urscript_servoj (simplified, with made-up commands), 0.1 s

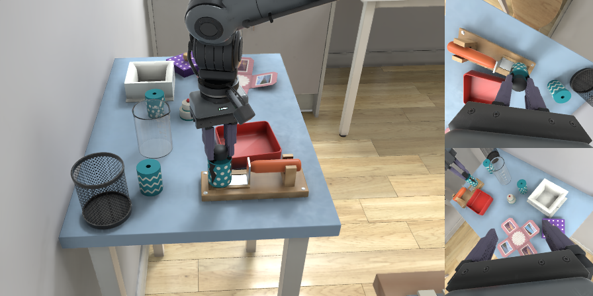R joints 29 36 -45 117 -67 -37 -98, 426 -43 238, 30 51 -81, 77 -63 -12, 94. L joints 43 58 -63 80 -71 -20 28, 444 428 103, 0 -1 -100, 97 25 0, 29. Torso joints 685. Base. Camera 467 1075 612, -3 -79 -62, -100 5 -1
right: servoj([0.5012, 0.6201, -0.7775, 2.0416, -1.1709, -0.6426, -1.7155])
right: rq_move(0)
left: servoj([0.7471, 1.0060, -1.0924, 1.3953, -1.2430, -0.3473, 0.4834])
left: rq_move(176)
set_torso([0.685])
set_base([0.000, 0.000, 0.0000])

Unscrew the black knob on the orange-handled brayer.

left: servoj([0.6991, 0.9900, -1.0127, 1.3917, -1.2725, -0.3905, 0.9591])
left: rq_move(255)
